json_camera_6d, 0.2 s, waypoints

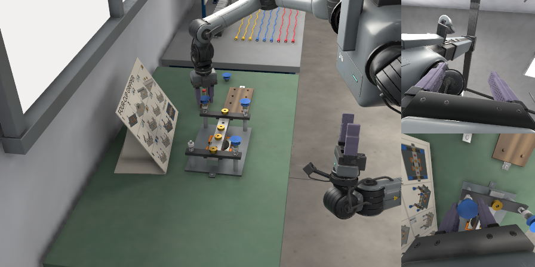R 16 -133 2064, 4 83 56, 97 -16 17, 40. L 364 -25 1277, 4 -96 -28, -14 27 -95, 94. Base. Camera 1191, -4 -83 -56
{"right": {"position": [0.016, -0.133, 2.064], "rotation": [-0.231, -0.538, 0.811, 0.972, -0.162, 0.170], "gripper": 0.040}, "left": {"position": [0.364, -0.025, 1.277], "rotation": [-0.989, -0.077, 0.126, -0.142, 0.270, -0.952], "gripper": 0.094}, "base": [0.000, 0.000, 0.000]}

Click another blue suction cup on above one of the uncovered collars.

{"right": {"position": [0.016, -0.133, 2.064], "rotation": [-0.225, -0.539, 0.812, 0.973, -0.158, 0.165], "gripper": 0.050}, "left": {"position": [0.364, -0.025, 1.277], "rotation": [-0.989, -0.077, 0.126, -0.143, 0.270, -0.952], "gripper": 0.094}, "base": [0.000, 0.000, 0.000]}
